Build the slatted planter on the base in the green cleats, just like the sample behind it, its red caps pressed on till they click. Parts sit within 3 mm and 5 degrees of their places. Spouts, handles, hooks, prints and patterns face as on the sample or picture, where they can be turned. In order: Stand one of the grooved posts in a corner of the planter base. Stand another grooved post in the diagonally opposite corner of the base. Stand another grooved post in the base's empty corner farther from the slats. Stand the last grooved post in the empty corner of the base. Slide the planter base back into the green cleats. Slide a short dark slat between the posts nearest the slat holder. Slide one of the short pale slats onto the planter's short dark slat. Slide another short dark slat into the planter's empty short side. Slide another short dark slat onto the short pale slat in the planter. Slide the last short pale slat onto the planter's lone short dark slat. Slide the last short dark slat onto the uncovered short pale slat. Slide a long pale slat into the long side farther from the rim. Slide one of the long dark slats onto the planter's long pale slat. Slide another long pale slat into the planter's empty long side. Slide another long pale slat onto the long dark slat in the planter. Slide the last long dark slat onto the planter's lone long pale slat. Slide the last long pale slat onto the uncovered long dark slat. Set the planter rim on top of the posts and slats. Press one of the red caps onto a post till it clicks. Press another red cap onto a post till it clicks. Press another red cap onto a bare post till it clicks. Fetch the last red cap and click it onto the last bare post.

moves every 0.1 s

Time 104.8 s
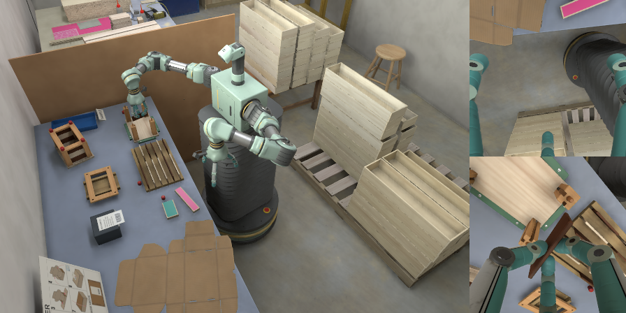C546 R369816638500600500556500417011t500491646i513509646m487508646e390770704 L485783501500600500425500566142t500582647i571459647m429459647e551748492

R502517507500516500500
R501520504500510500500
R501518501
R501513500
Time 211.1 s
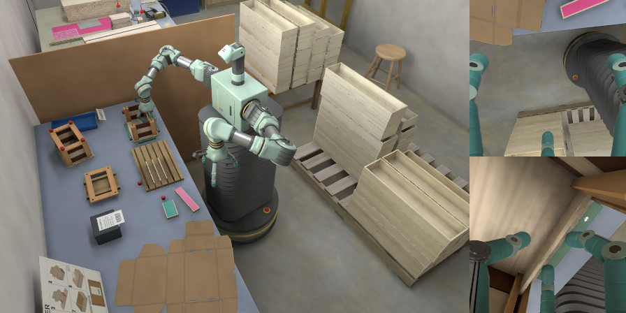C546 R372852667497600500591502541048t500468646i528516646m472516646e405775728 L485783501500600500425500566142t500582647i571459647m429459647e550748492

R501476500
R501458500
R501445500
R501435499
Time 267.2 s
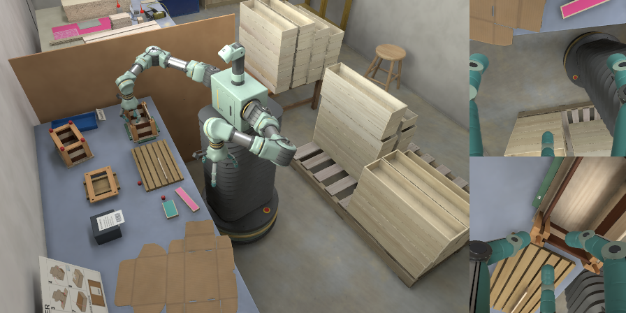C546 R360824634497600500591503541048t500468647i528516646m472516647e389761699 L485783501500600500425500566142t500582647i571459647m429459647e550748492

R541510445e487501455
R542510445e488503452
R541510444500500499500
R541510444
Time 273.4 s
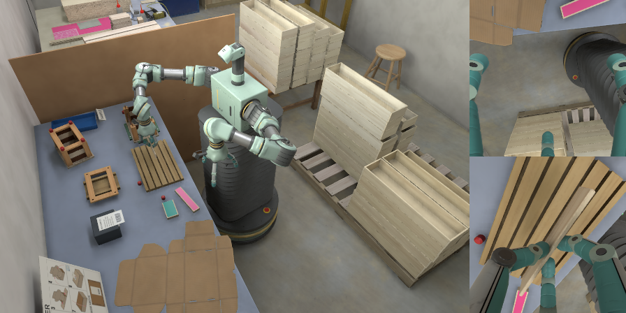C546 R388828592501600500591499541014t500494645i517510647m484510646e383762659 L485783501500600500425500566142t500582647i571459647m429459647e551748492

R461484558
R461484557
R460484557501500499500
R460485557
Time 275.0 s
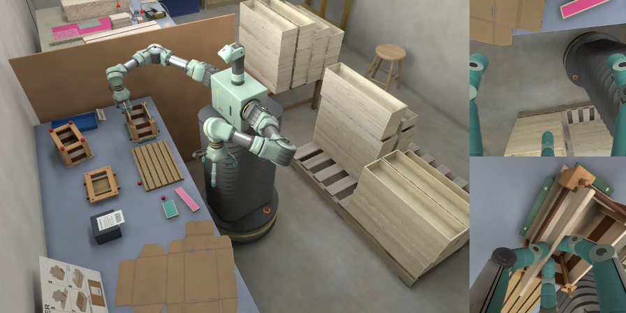C546 R346823655505600502591495541014t500494645i517510647m484510646e392760705 L485783501500600500425500566142t500582647i571459647m429459647e551748492

hold
R501502500
hold
hold
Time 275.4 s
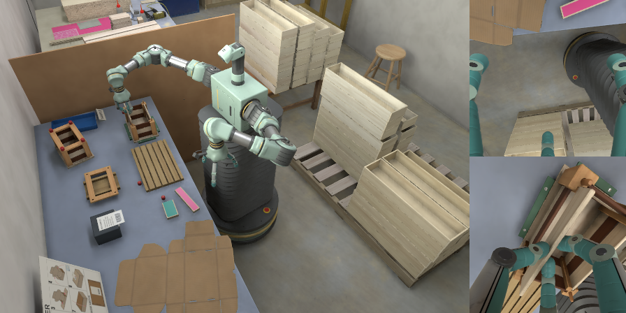C546 R346824655504600502591495541014t500494645i517510647m484510646e392761706 L485783501500600500425500566142t500582647i571459647m429459647e551748492

hold
hold
hold
R502498500
R502498499
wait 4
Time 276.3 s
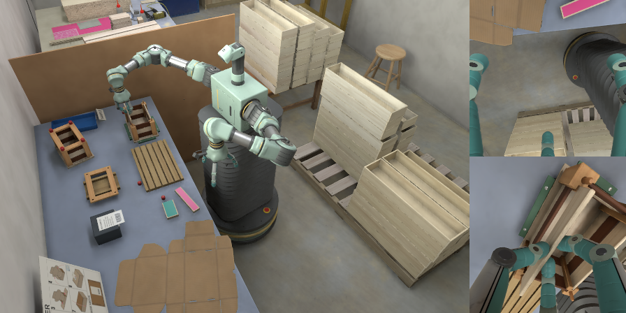C546 R346824655504600502591495541014t500494645i517510647m484510646e392761705 L485783501500600500425500566142t500582647i571459647m429459647e551748492

R501500500503500500500
R501502500506501501500
R502503500506501501500
R502504500504500501500
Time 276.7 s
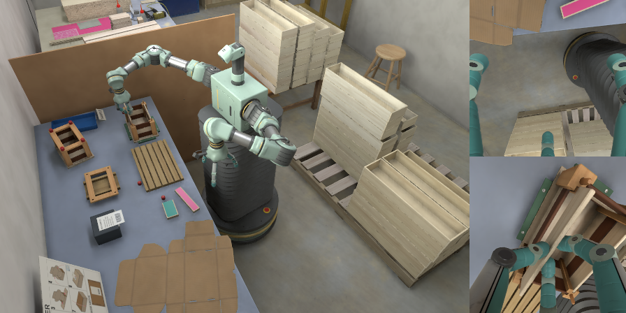C546 R346825655504600508591493540014t500494645i517510647m484510646e391761703 L485783501500600500425500566142t500582647i571459647m429459647e551748492

R502504499502500501500
R502503499
R502502498500500500500
R502501499499500499500
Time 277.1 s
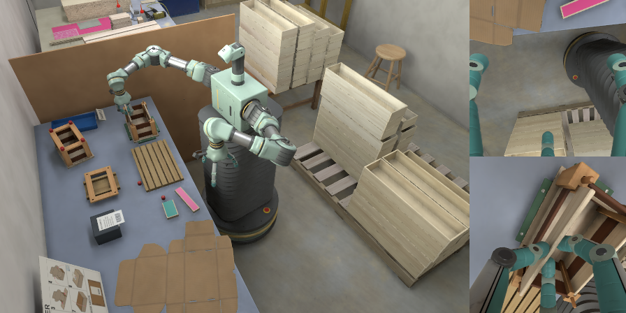C546 R346827654503600509591493540014t500494645i517510647m484510646e390761703 L485783501500600500425500566142t500582647i571459647m429459647e551748492

R501502500498500499500
R501502501497500499500
R501504502496500499500
R501506502
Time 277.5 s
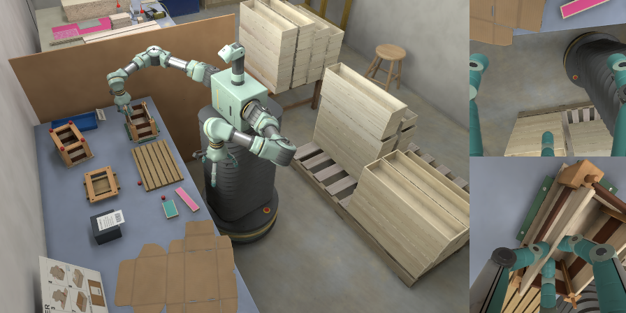C546 R346828654504600506591493541014t500494645i517510647m484510646e391762704 L485783501500600500425500566142t500582647i571459647m429459647e551748492

R500512502498500499500
R500516501
R500517501
R501513500
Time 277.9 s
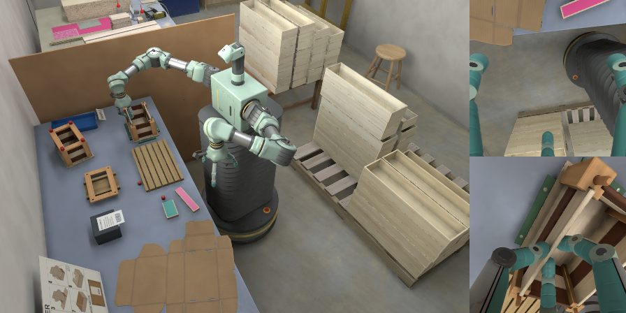C546 R346834655506600505591493541014t500494645i517510647m484510646e390765704 L485783501500600500425500566142t500582647i571459647m429459647e551748492

R501507501
hold
hold
hold
Rt500490501i510506500m491505500
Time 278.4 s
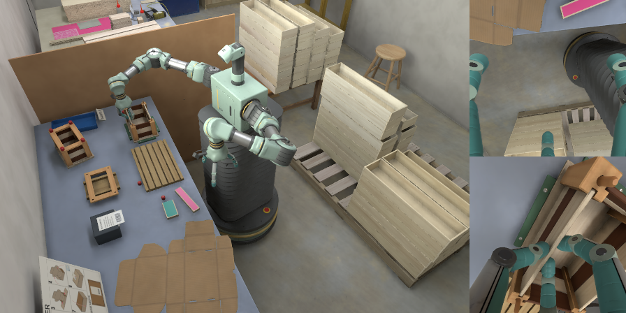C546 R346835655505600504591493541014t500494645i517510647m484510646e390766704 L485783501500600500425500566142t500582647i571459647m429459647e551748492

Rt500489498i510506499m490506499
Rt500489498i508505498m492505498
Rt500489497i511507499m489507499
Rt500481502i509505501m491505501
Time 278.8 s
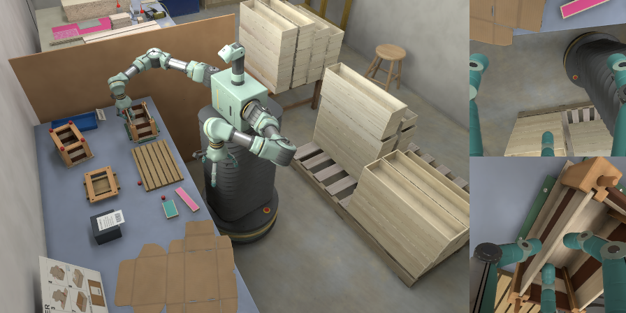C546 R346835655505600504591493541037t500482643i527516645m474516645e390766704 L485783501500600500425500566142t500582647i571459647m429459647e551748492

Rt500480503i506503501m493503502
Rt500486503i502501501
hold
hold
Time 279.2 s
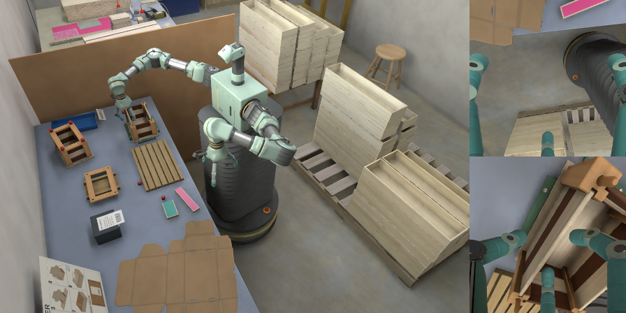C546 R346835655505600504591493541059t500463646i533519647m467519647e390766704 L485783501500600500425500566142t500582647i571459647m429459647e551748492

R501489500e500492497
R500478501500502500500
R494466507500507500500
R487463515500513500500
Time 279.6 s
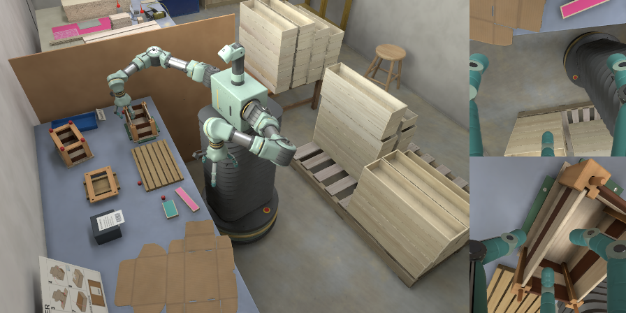C546 R346831655505600504592493540059t500463646i533519647m467519647e391763704 L485783501500600500425500566142t500582647i571459647m429459647e551748492

R478470524500516500500
R474480528500516500500
R477490525500512500500
R484494518500508500500
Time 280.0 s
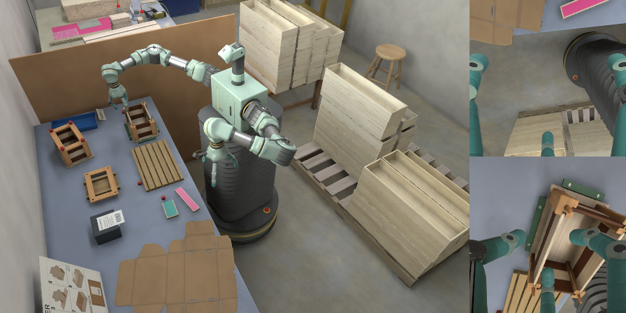C546 R339822663506600503597493523059t500463646i533519647m467519647e391760704 L485783501500600500425500566142t500582647i571459647m429459647e551748492

R492497510
hold
hold
hold
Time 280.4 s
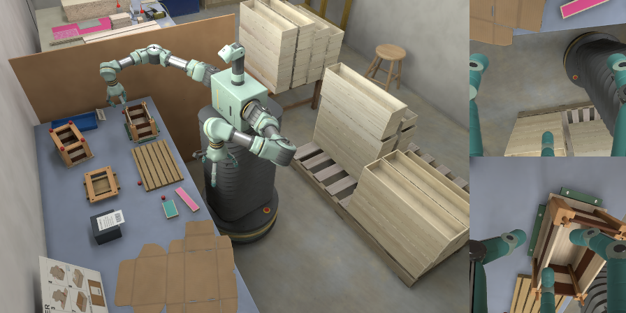C546 R335821666507600503598493518059t500463646i533519647m467519647e391760703 L485783501500600500425500566142t500582647i571459647m429459647e551748492

B500500501
B501500506
B503501517
B505501531
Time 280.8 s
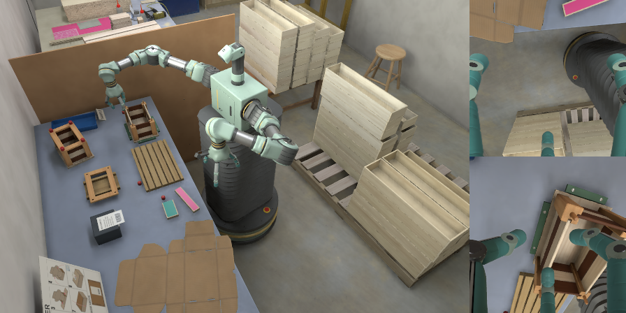C546 R334821661506600503598493521059t500463646i533519647m467519647e389760701 L488783500500600500423500564142t500582647i571459647m429459647e553748492

B506502544
R501498498 B508502556
B509503566
B511503574
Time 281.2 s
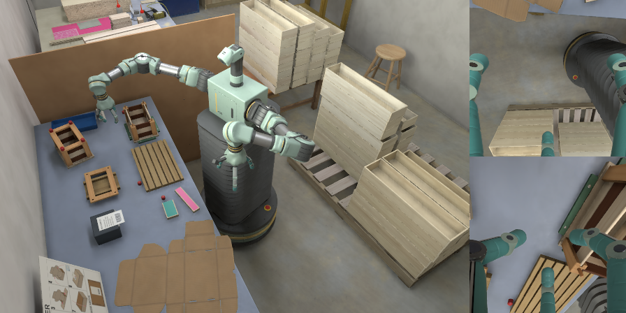C546 R329821629506600504593493536059t500463646i533519647m467519647e378760680 L506783495500600500414500550142t500582647i571459647m429459647e570748497

B511503579
B512504582
B512504584
B513504583
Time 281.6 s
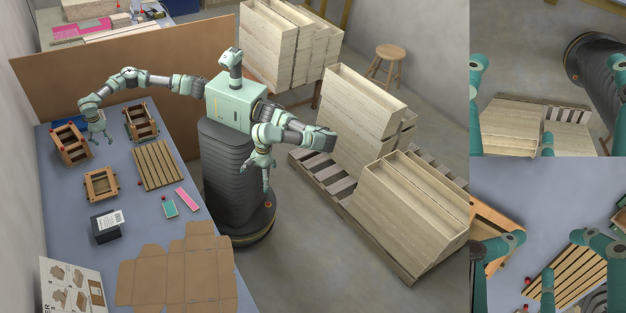C546 R330821589505600505584493554059t500463646i533519647m467519647e367760645 L530783493500600500405500532142t500582647i571459647m429459647e595748509

B512503580
B511503574
B509503567
B508503557
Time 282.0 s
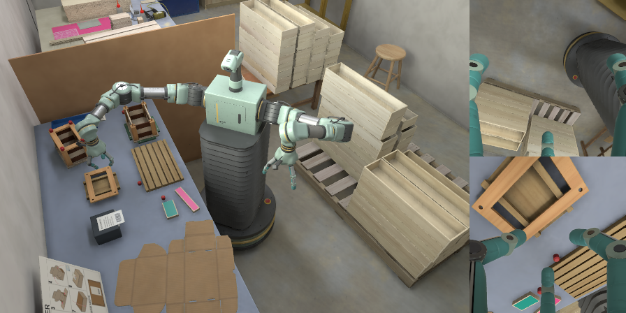C546 R339821548504600506571493570059t500463646i533519647m467519647e364760610 L555783496500600500401500512142t500582647i571459647m429459647e615748525

B507502546
B505501533
B503500520
hold
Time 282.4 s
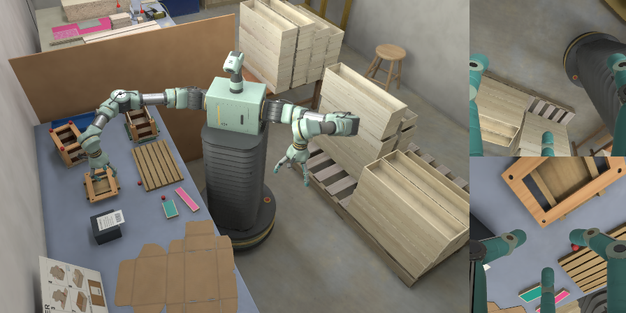C546 R347821529503600507563493577059t500463646i533519647m467519647e365760594 L568783499500600500400500502142t500582647i571459647m429459647e624748534

hold
hold
hold
hold
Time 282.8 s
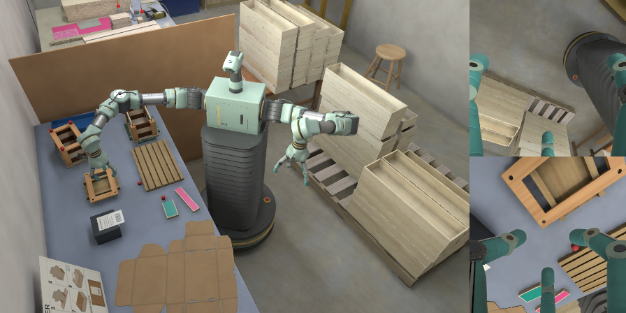C546 R347821529503600506563493577059t500463646i533519647m467519647e365760593 L567783499500600500400500502142t500582647i571459647m429459647e624748535

R495504502500503500500
R488511505499506501500
R477521509499510501500
R468528512498513502500
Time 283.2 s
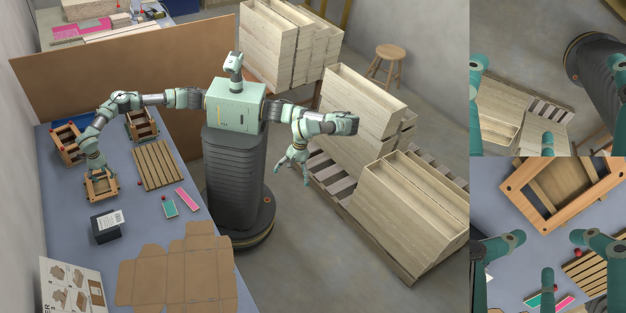C546 R342826531503600505569494572059t500463646i533519647m467519647e365762594 L567783499500600500400500502142t500582647i571459647m429459647e624748534

R461535513498517502500
R459538514498518502500
R459538513498518502500
R461537513498517502500
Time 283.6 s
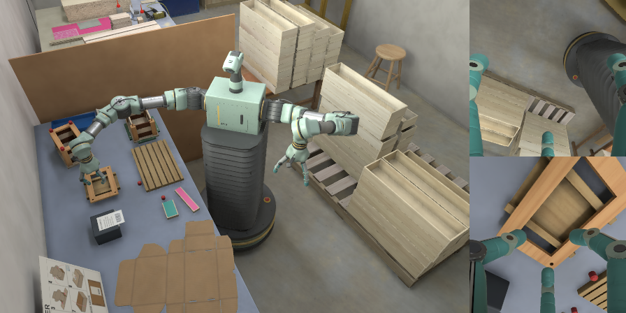C546 R328839535502600503583497556059t500463646i533519647m467519647e364769593 L567783499500600500400500502142t500582647i571459647m429459647e624748534

R466531511497516502500
R472526510498513502500
R480517508498509502500
R487511506499506501500
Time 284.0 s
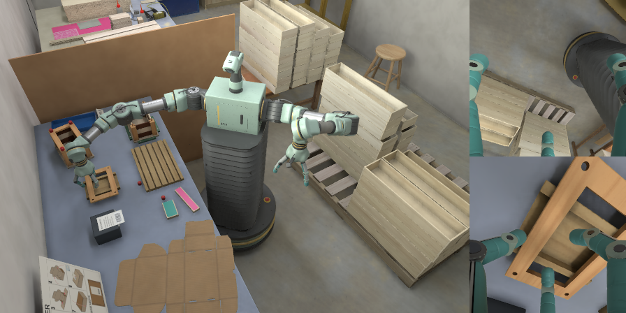C546 R318848538501600501590499544059t500463646i533519647m467519647e365776589 L567783499500600500400500502142t500582647i571459647m429459647e624748534

R494505503499503501500
R498501502
hold
hold
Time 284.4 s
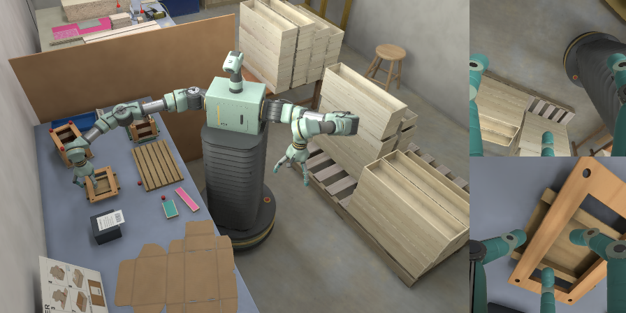C546 R317850539500600500591500542059t500463646i533519647m467519647e366778589 L567783499500600500400500502142t500582647i571459647m429459647e624748534

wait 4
R502498501
hold
hold
hold
R501504501
R501510501
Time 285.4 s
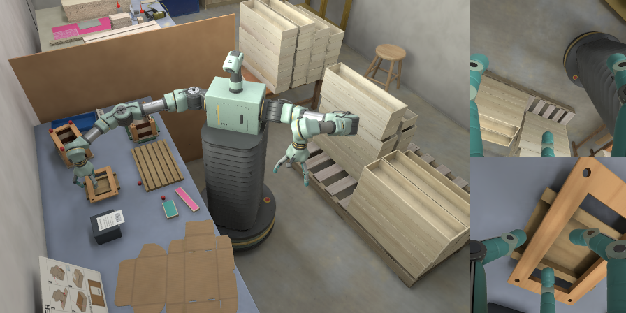C546 R317850539500600500591500542059t500463646i533519647m467519647e365778589 L567783499500600500400500502142t500582647i571459647m429459647e624748534

R501515501
R502514501
R501509501
R502504501
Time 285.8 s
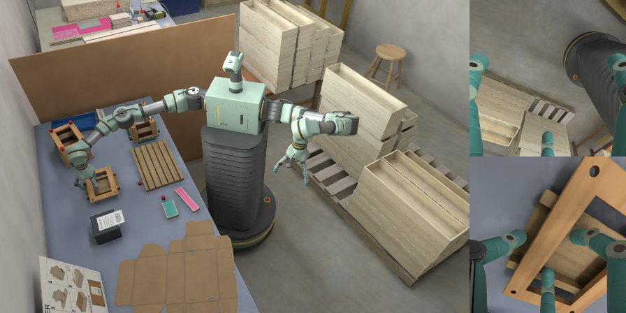C546 R317855539500600500591500542059t500463646i533519647m467519647e366781588 L567783499500600500400500502142t500582647i571459647m429459647e624748534

hold
hold
hold
Rt500510500i492495500m508495500
Rt500513500i490494500m510494500
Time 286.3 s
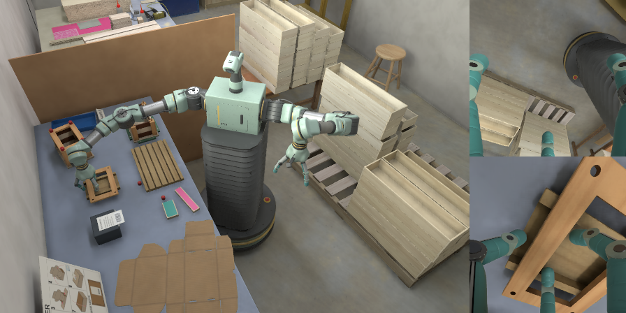C546 R317855539500600500591500542059t500463646i533519647m467519647e366781588 L567783499500600500400500502142t500582647i571459647m429459647e624748534

hold
hold
Rt500504500i496498499m504498499
Rt500506500i495497499m505497499
Rt500508499i493496498m506496498
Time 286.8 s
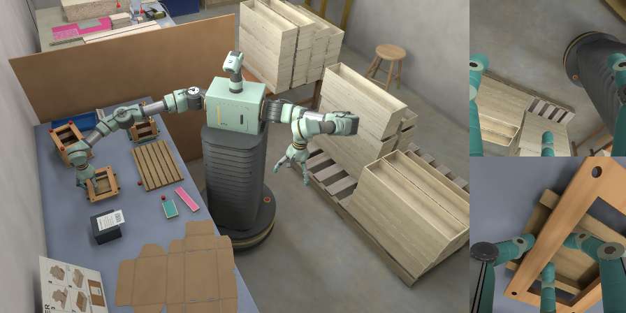C546 R317855539500600500591500542039t500474648i524515647m476515647e366781588 L567783499500600500400500502142t500582647i571459647m429459647e624748534

Rt500508498i492494497m507494497
Rt500508497i492493497m508493497
Rt500508496i492491496m508492496
hold
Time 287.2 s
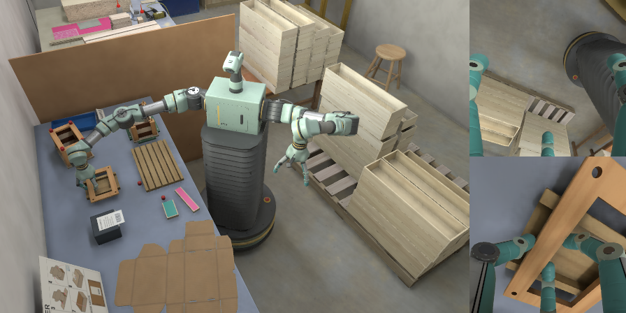C546 R317855539500600500591500542037t500475647i523514647m477514647e366781588 L567783499500600500400500502142t500582647i571459647m429459647e624748534

hold
hold
R501491501
R502483501
R504473504500498500500
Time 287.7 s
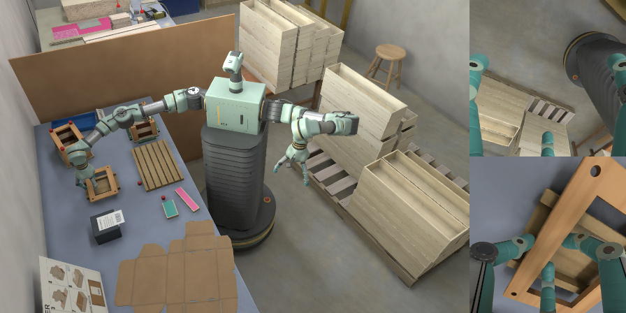C546 R317854539500600500591500542037t500474647i523513647m477514646e366780588 L567783499500600500400500502142t500582647i571459647m429459647e624748534

R508468508500495500500
R515466516500492500500
R522466523500491500500
R527469529500490500500
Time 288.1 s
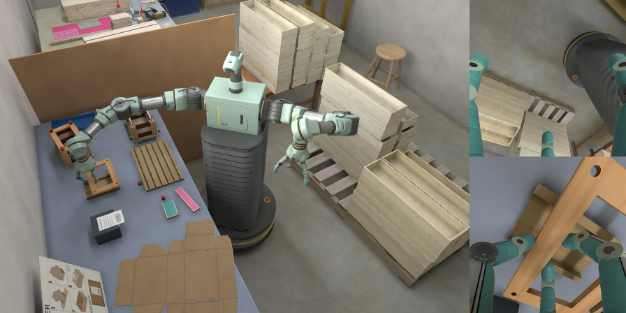C546 R321843543500600500587500549037t500474647i523513647m477513646e363773599 L567783499500600500400500502142t500582647i571459647m429459647e624748534

R529471531500490499500
R530472531500490499500
R531472531500491499500
R531473530500491500500
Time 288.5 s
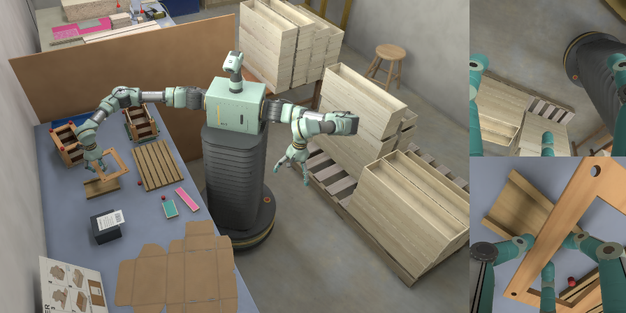C546 R331834553500600500581500558037t500474647i523513647m477513646e361770617 L567783499500600500400500502142t500582647i571459647m429459647e624748534

R530473530500491500500
R527475528501491500500
R524477525501492499500
R519481520501494499500
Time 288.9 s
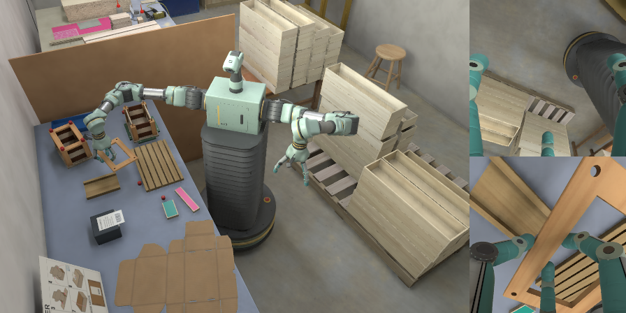C546 R340825562499600500575501567037t500474647i523513647m477513646e361772630 L567783499500600500400500502142t500582647i571459647m429459647e624748534

R516485516500495499500
R512489512
R509492509500498500500
hold
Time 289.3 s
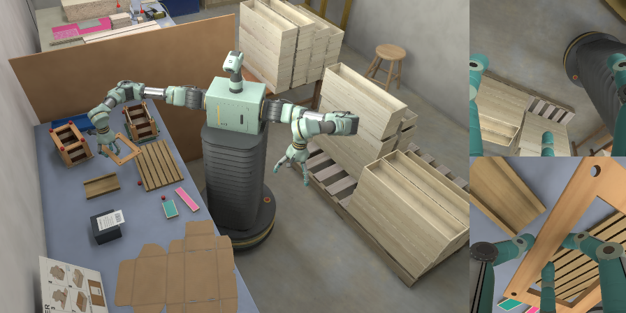C546 R345822566500600499572500570037t500474647i523513647m477513646e362773635 L567783499500600500400500502142t500582647i571459647m429459647e623748534

hold
R501498501
hold
hold
B497500496
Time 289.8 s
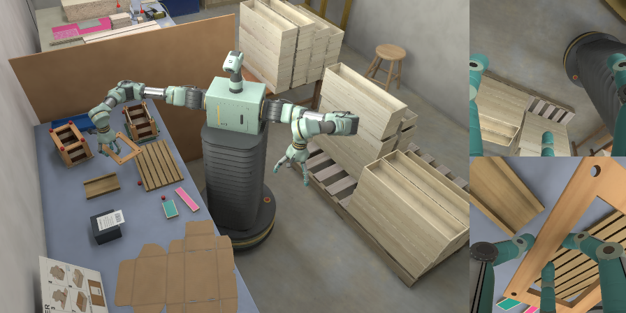C546 R345821567500600500571500570037t500474647i523513647m477513646e362773635 L567783499500600500400500502142t500582647i571459647m429459647e623748534

B490499484
B479498466
B468498448
B460498436
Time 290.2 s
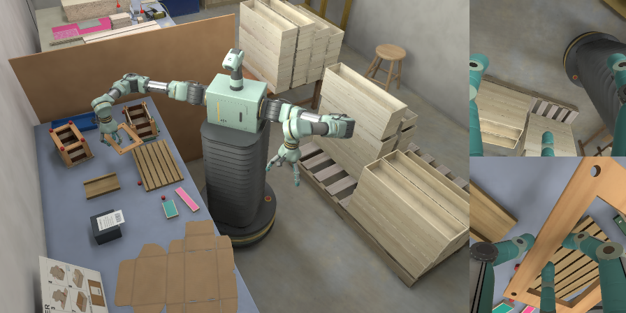C546 R343821586500600500577500564037t500474647i523513647m477513646e365774654 L559784500500600501400500510142t500582647i571459647m429459647e618748532

B456498429
B455497428
B458498432
B465498443
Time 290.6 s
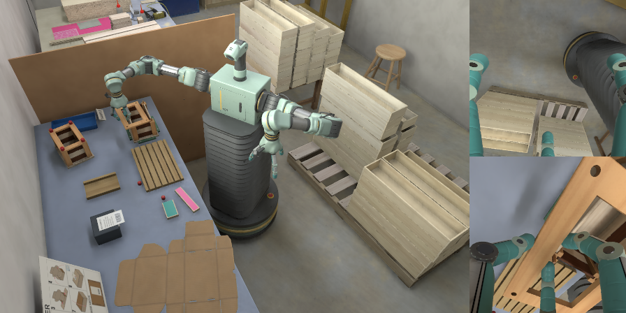C546 R345821637500600499588500548037t500474647i523513647m477513646e380773697 L540783512500600500404500529142t500582647i571459647m429459647e604748529

B475499458
B487499477
hold
hold
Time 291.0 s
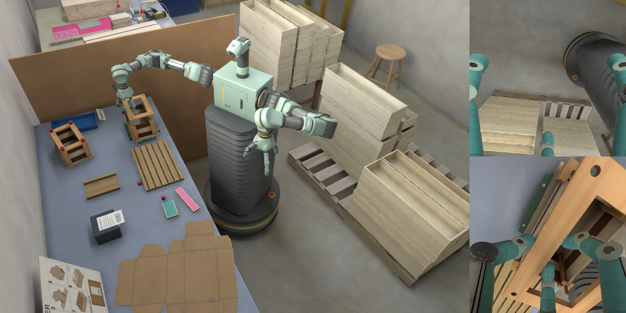C546 R349821656500600499591501541037t500474647i523513647m477513646e388773713 L534783516500600500407500536142t500582647i571459647m429459647e598748528

hold
hold
hold
hold
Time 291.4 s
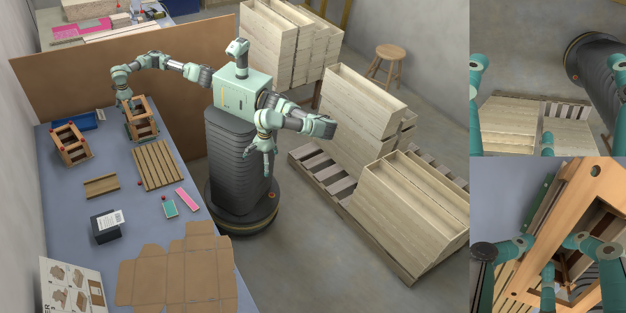C546 R349821655500600500591500541037t500474647i523513647m477513646e388773713 L533783515500600500407500536142t500582647i571459647m429459647e599748528

hold
hold
hold
R501503500
